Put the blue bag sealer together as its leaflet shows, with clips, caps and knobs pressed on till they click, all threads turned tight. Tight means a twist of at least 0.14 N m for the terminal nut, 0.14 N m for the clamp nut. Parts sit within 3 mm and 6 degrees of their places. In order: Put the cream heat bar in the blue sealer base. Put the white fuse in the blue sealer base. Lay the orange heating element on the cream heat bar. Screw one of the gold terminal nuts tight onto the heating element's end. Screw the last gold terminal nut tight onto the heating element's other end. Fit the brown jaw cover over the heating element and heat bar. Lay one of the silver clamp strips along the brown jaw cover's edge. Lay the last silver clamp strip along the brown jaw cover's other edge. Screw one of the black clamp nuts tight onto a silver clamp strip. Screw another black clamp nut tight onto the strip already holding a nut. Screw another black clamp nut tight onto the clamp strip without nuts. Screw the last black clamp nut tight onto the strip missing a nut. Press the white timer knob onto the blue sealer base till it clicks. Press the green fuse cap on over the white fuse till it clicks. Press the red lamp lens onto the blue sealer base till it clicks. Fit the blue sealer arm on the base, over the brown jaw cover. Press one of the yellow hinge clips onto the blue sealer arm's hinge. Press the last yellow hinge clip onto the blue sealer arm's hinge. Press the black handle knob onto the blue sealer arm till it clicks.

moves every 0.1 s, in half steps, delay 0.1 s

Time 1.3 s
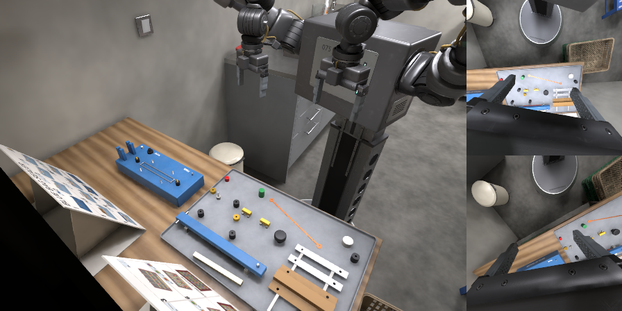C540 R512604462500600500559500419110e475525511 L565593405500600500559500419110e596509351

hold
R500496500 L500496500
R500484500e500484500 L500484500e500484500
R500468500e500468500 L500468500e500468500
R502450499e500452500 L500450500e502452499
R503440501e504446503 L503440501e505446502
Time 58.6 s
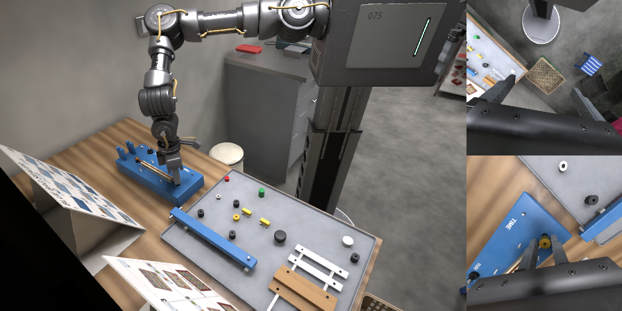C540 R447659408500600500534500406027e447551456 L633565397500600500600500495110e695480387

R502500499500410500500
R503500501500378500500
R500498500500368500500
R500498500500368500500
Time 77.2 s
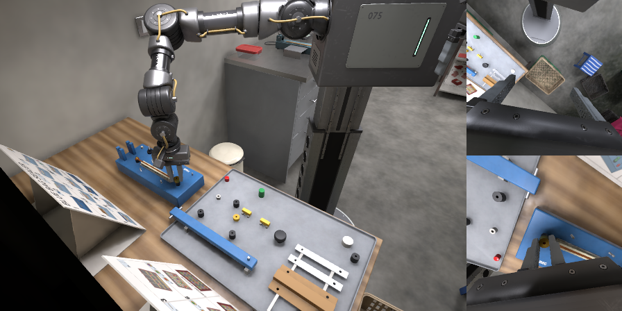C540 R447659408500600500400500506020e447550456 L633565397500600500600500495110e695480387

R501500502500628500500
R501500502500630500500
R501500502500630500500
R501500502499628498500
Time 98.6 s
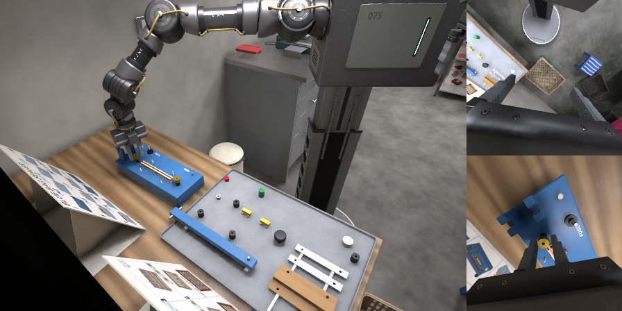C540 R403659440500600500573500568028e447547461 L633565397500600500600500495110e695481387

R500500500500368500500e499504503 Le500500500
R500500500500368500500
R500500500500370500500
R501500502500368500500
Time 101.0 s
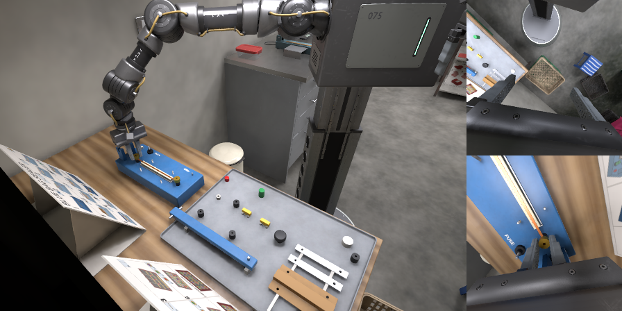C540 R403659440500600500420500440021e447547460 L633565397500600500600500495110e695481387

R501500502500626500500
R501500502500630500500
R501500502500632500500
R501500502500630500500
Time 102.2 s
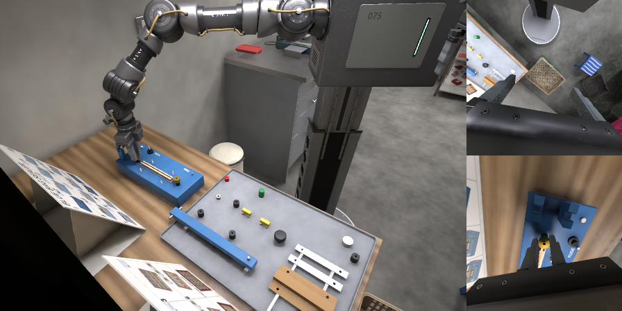C540 R403659440500600500528500596021e447547461 L632565397500600500600500495110e695481387

R503498501499632498500
R503498501500632500500
R503498501502632499500
R503498501502632499500
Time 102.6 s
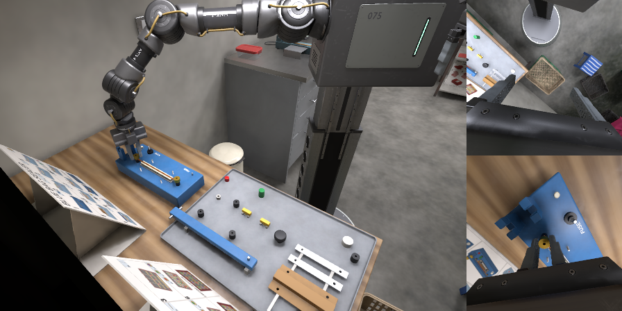C540 R403659440500600500590500543021e447548462 L632565397500600500600500495110e695481387

R503498501500632500500
R503498501499630498500
R503498501499630498500
R503498501499630498500
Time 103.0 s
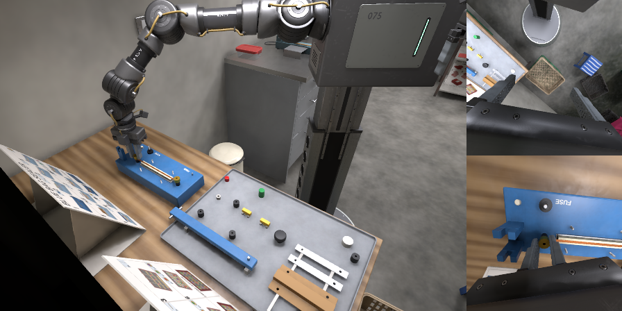C540 R403659440500600500592500461021e447548462 L632565397500600500600500495110e695481387

R503498501500630500500
R503498501499630498500
R503498501499630498500
R503498501499606498510
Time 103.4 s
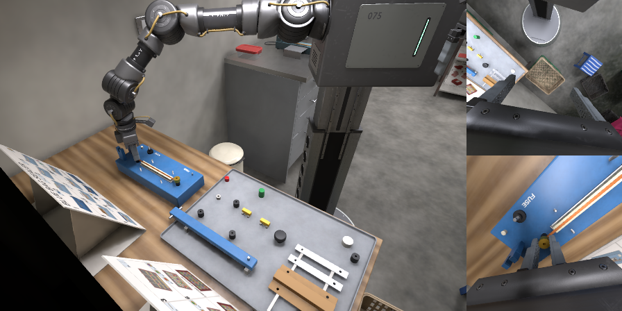C540 R403659440500600500532500405021e447548462 L632565397500600500600500495110e695481387

R503498501500562500506
hold
hold
R499500498500474500500
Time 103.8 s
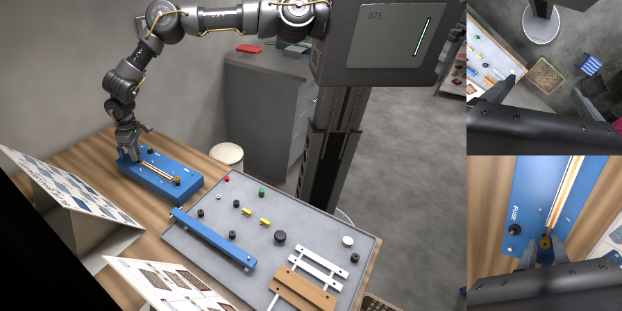C540 R403659440500600500495500400027e447548462 L633565397500600500600500495110e695481387

R499500498500430500500
R500500500500390500500
R501500502500372500500
R501498502500368500500
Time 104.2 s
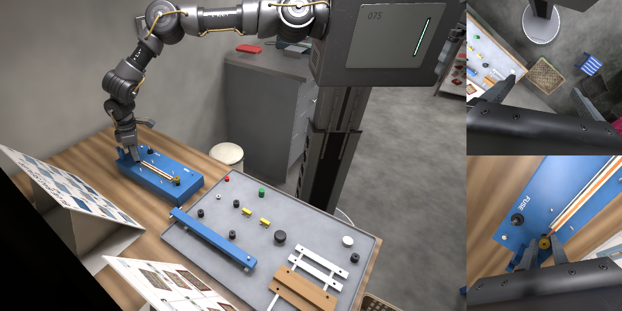C540 R403659440500600500541500409027e447548462 L632565397500600500600500495110e695481387

R500498500500368500500
R500500500500368500500
R500500500500368500500
R500500500500370500500e500504504 Le502500499
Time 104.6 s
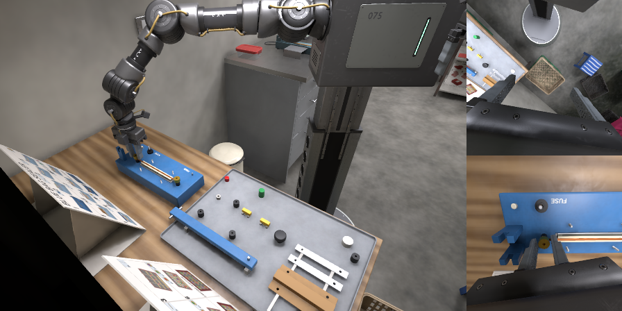C540 R403659440500600500596500471027e447548462 L633565397500600500600500495110e695481387

R500500500500370500500
R500500500498370501500
R501500502501370502500
R500498500500368500500
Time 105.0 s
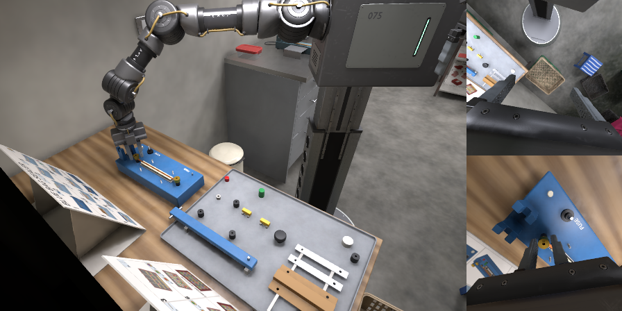C540 R403659440500600500586500551027e447548462 L633565397500600500600500495110e695481387

R500498500500368500500
R500500500500368500500
R500500500498370501500
R500500500500368500500
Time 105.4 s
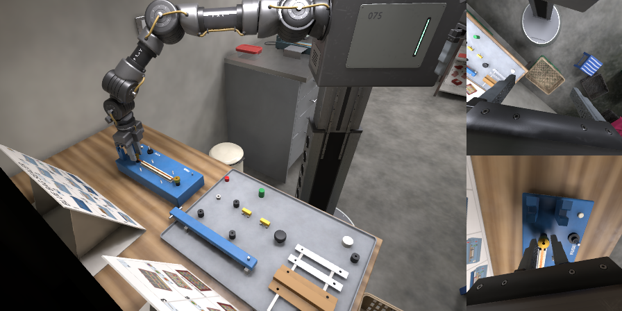C540 R403659440500600500518500598027e447548462 L633565397500600500600500495110e695481387

R501498502500370500500
R502500499500368500500
R500500500498370501500
R500500500498368501500
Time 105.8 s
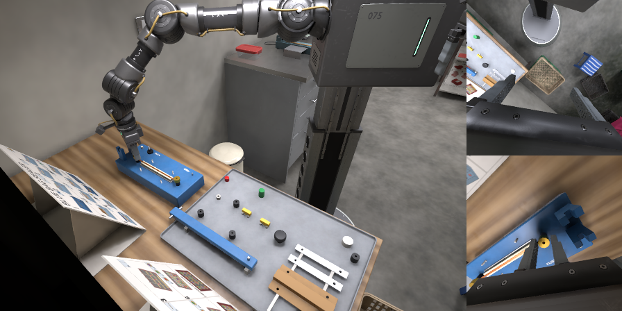C540 R403659440500600500438500579027e447548461 L633565397500600500600500495110e695481387

R500498500498368501500
R500498500500368500500
R500498500500370500500
R501500497500370500500
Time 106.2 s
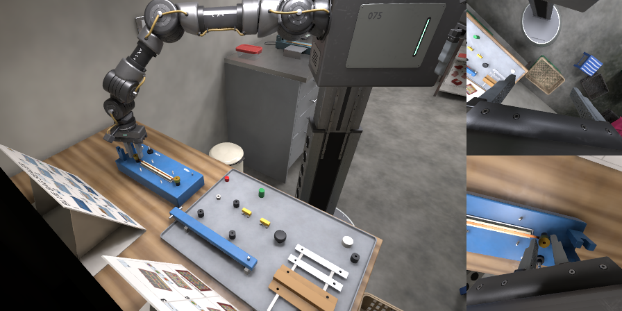C540 R403659440500600500400500506027e447547461 L633565397500600500600500495110e695481387

R501500497500368500500
R500500500500394500500
R501500502500440500500
hold
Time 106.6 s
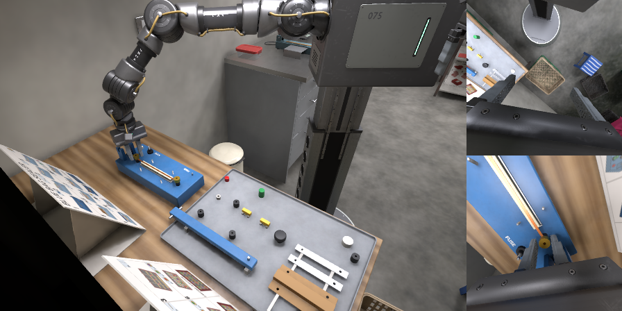C540 R403659440500600500423500436027e447547460 L633565397500600500600500495110e695481387

hold
hold
R500498500500500500489
hold
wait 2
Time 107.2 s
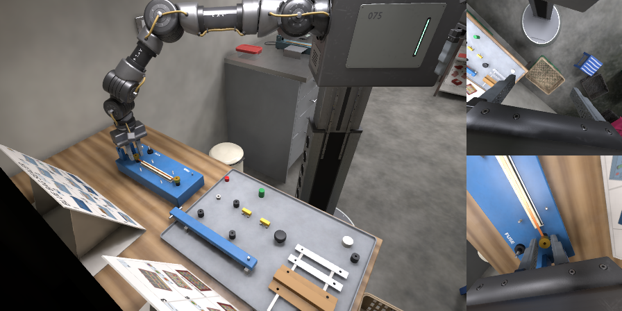C540 R403659440500600500426500433022e447547460 L632565397500600500600500495110e695481387

hold
R501500502500500500491
R501500502500526500500
R501500502500570500500
R501500502500610500500
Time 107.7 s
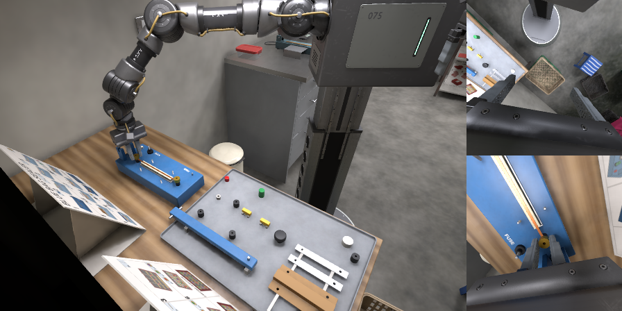C540 R403659440500600500420500440021e447547460 L633565397500600500600500495110e695481387

R501500502500628500500
R501500502500630500500
R501500502500632500500
R501500502500632500500
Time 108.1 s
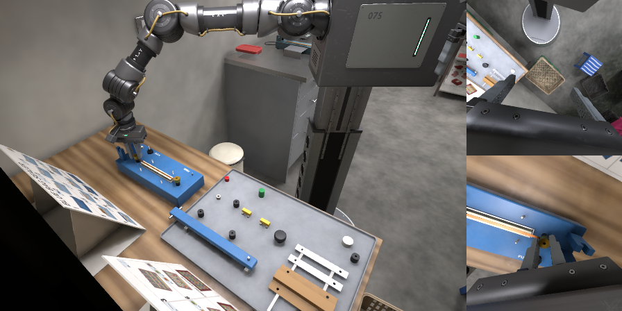C540 R403659440500600500401500515021e447547461 L633565397500600500600500495110e695481387

R501500502500632500500
R501500502500632500500
R503500501500630500500
R503500501500630500500
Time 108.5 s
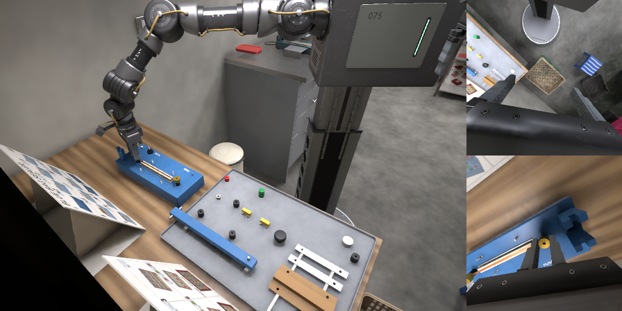C540 R403659440500600500447500584021e447547461 L633565397500600500600500495110e695481387

R504500503499630498500
R504500503499632498500
R504500503499632498500
R504500503499630498500
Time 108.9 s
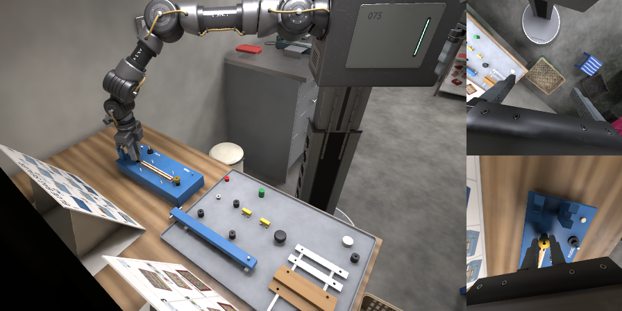C540 R403659440500600500527500596021e447547461 L632565396500600500600500495110e695481387

R503500501499632498500
R503500501499632498500
R503500501501632497500
R503500501501632497500
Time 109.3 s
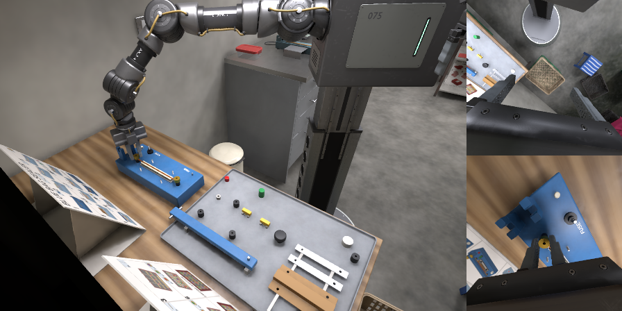C540 R403659440500600500590501544021e447547461 L632565397500600500600500495110e695481387

R503500501501630497500
R503500501500630500500
R503500501500632500500
R503500501499632498500
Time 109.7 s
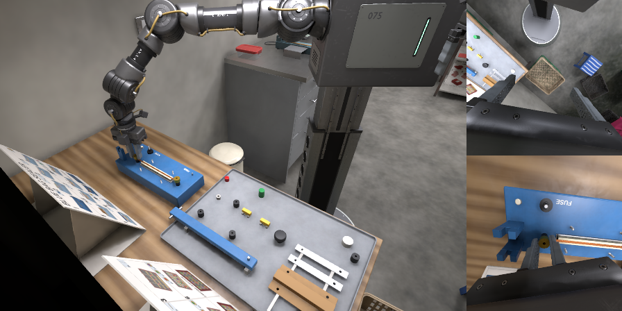C540 R403659440500600500593500462021e447547462 L632565397500600500600500495110e695481387

R503500501499632498500
R503498501499632498500
R503498501499632498500
R503498501499606498510
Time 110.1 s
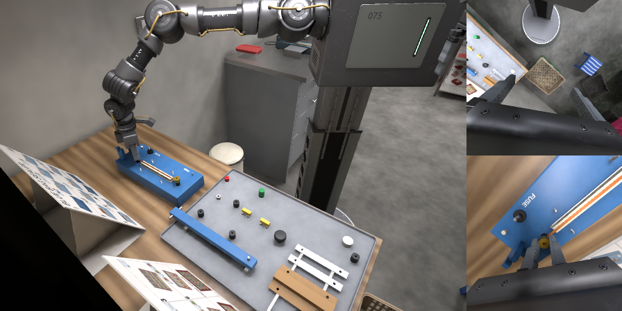C540 R403659440500600500532500405021e447548462 L632565397500600500600500495110e695481387

R503498501499560498506
hold
hold
R499500498500474500500
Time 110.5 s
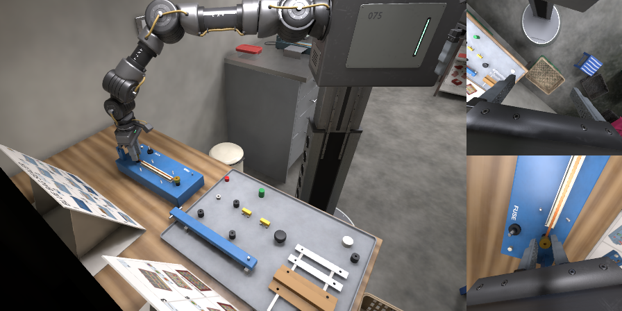C540 R403659440500600500496500400027e447548462 L633565397500600500600500495110e695481387

R499500498500430500500
R500500500500388500500
R501500502500370500500
R500500500500368500500
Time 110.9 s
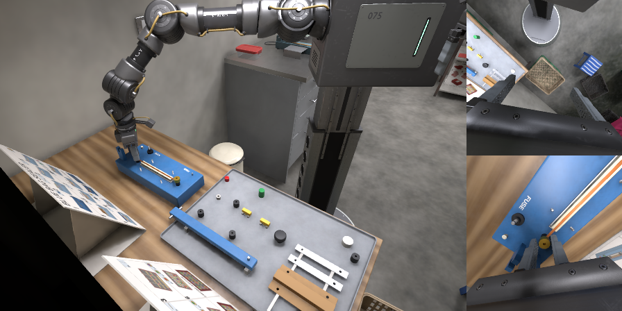C540 R403659440500600500542500409027e447548462 L632565397500600500600500495110e695481387

R500500500500368500500e500504504 Le502500499
R500500500498368501500
R502500499498366501500
R501500502501366502500
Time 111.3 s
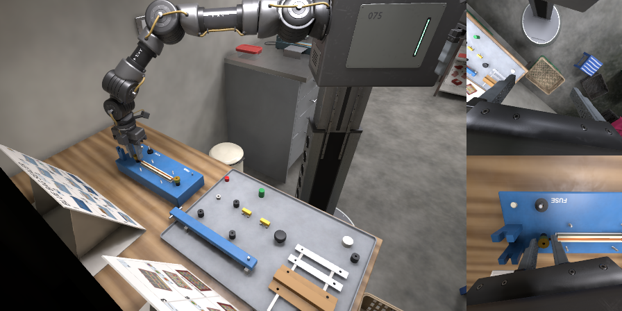C540 R403659440500600499596500472027e447548462 L633565397500600500600500495110e695481387

R501498502501368502500
R500498500500368500500
R500498500500366500500
R500500500500366500500
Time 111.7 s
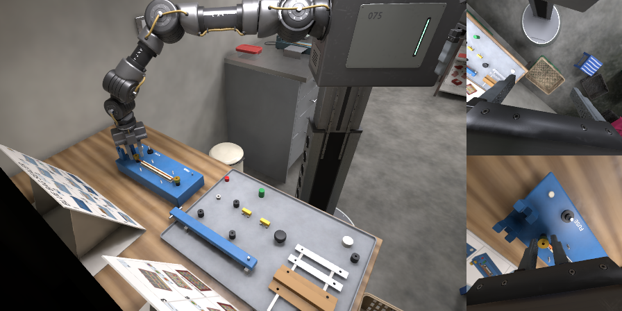C540 R403659440500600500584500554027e447547462 L633565397500600500600500495110e695481387

R500500500500368500500
R500500500500368500500
R500500500498366501500
R500500500498368501500
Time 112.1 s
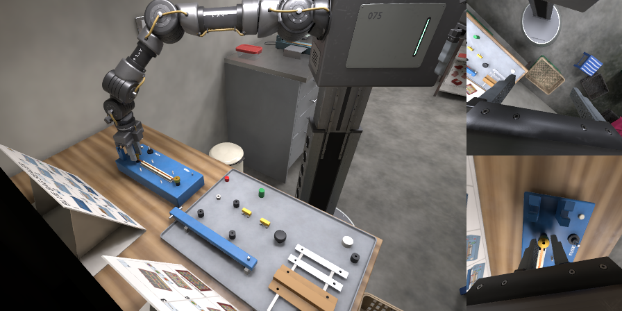C540 R403659440500600500513500599027e447547461 L632565397500600500600500495110e695481387

R500498500500368500500
R500498500500368500500
R500500500501366502500
R500500500498368501500
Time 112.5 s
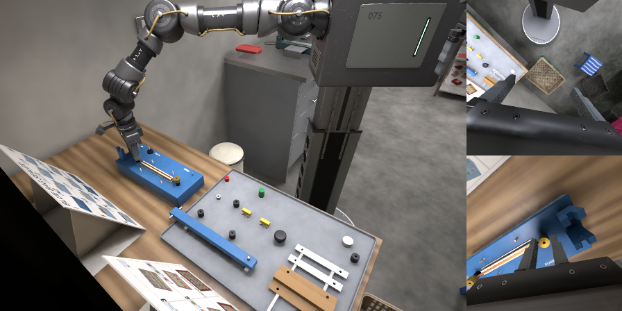C540 R403659440501600500434500575027e447547461 L633565397500600500600500495110e695481387

R499500498498366501500
R500498500500392500500
R500498500500438500500
R500500500500478500500
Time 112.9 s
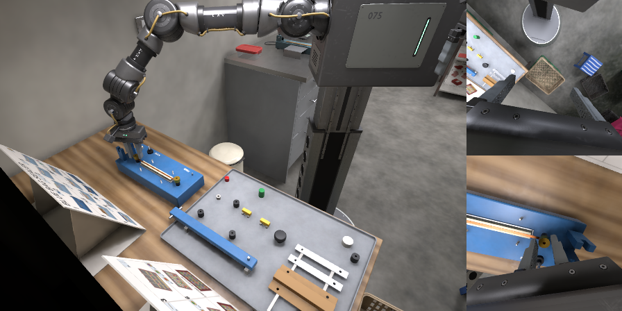C540 R403659440500600500400500509027e447547460 L633565397500600500600500495110e695481387

R500500500
hold
R501500502500500500473
hold
hold
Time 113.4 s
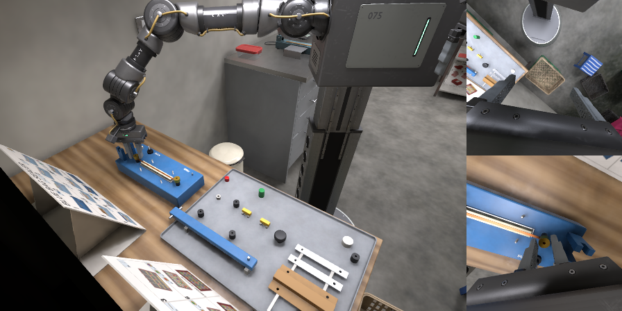C540 R403659440500600500400500504026e447547460 L633565397500600500600500495110e695481387

R502498499
R502498499500508500500
R502498499500546500500
R502498499500590500500
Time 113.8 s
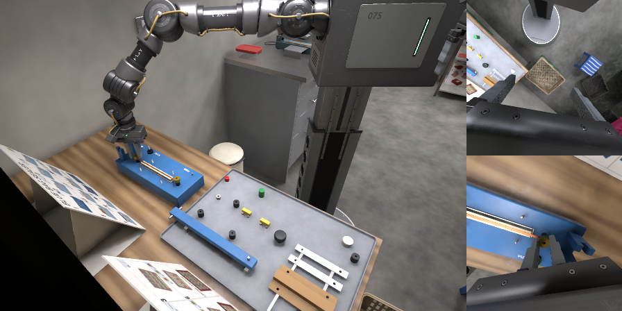C540 R403659440500600500400500507021e447546460 L632565397500600500600500495110e695481387

R500498500500618500500
R501498502500626500500
R501498502500626500500
R501498502500628500500
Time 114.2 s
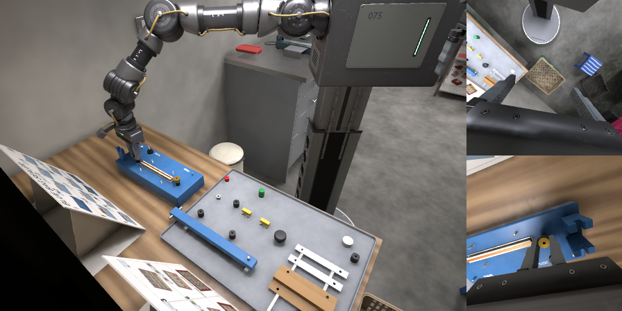C540 R403659440500600500431500572021e447547460 L633565397500600500600500495110e695481387

R501498502500628500500
R501498502499628498500
R501498502499626498500
R501498502499628498500
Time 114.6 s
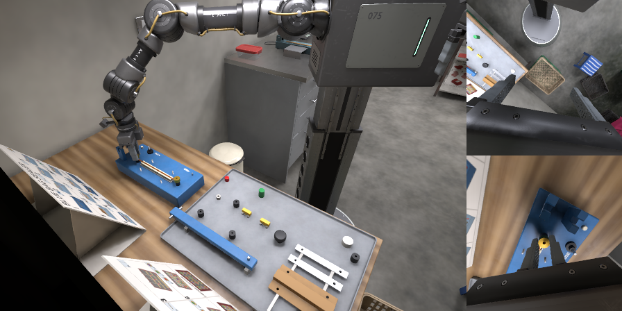C540 R403659440500600500505500600021e447547461 L632565397500600500600500495110e695481387

R501498502500630500500
R501498502500628500500
R501498502500628500500
R501498502500628500500
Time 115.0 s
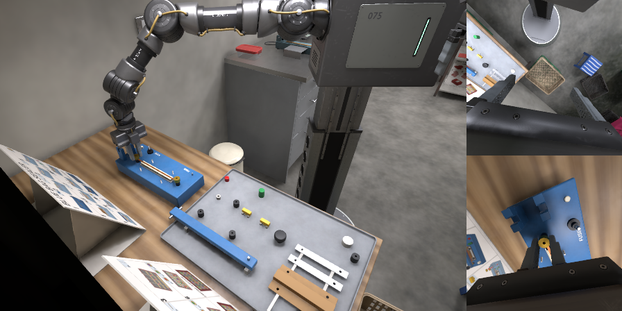C540 R403659440500600500577500564021e447547461 L632565397500600500600500495110e695481387

R501498502500626500500
R504498503500626500500
R504498503499626498500e501508506
R504498503499620498500
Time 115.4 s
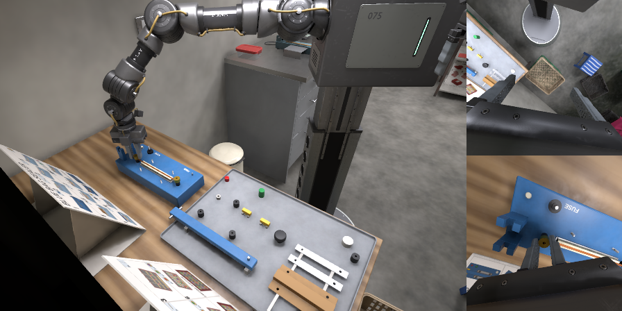C540 R403659439500600500599500487021e447547461 L632565397500600500600500495110e695481387

R504498503499582498500
hold
hold
R504498503502500499500
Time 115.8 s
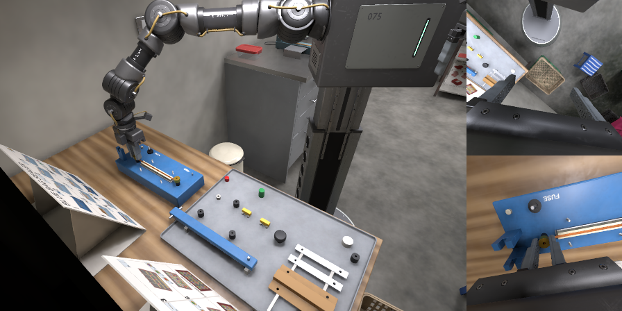C540 R403659440500600499583500444021e447548462 L632565397500600500600500495110e695481387

hold
hold
hold
R503498501500526500500
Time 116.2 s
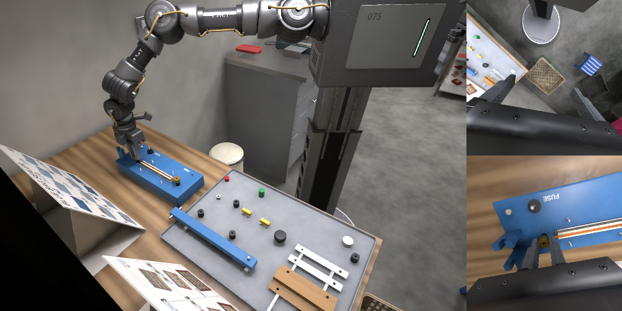C540 R403659440500600500582500443021e447548462 L632565397500600500600500495110e695481387

R503498501500554500500
R503498501500574500500
R502498499500572500500
R502498499500550500500
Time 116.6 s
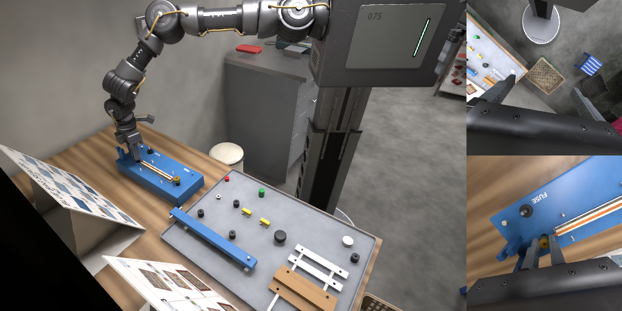C540 R403659440500600500559500419020e447548462 L632565397500600500600500495110e695481387

hold
hold
hold
R500498500499548498500
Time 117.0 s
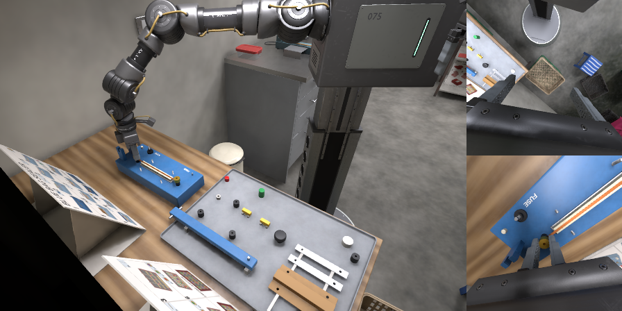C540 R403659440500600500546500411019e447548462 L632565397500600500600500495110e695481387

R500498500499586498500
R500498500500580500500
R500498500500538500500
hold
